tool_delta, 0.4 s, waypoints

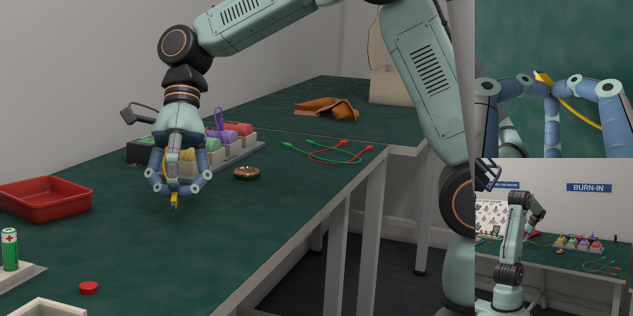R -89 331 1006, -2 84 -54, 4 54 84, 4, tips 0 -14 130, 7 2 133, -8 2 133. Base. Camera 381, 1 26 97, 100 -3 0

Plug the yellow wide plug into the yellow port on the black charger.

R499496482498500501498t500507497i484493487m517493488 B500500500
